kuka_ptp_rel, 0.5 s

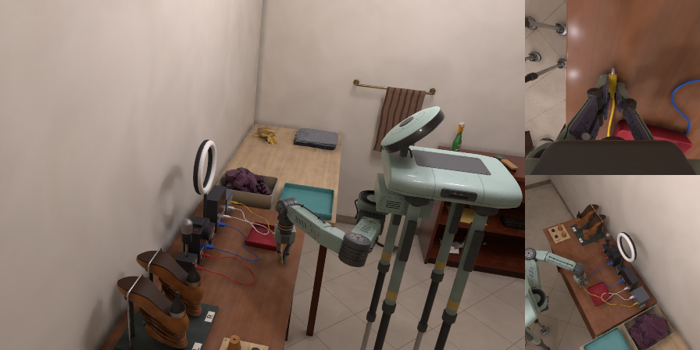R joints -82 100 85 132 -101 -87 -152, 567 93 817, 0 0 -100, 98 21 0, 10. Torso joints 590. Base. Camera 466 1672 1921, 12 -90 -42, -98 -17 8

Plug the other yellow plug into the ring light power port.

PTP_REL {A1 2.50, A2 4.96, A3 -9.37, A4 -5.86, A5 -9.50, A6 -6.07, A7 5.59}
GRIP(0.0)
SET_torso({t1 1.3})
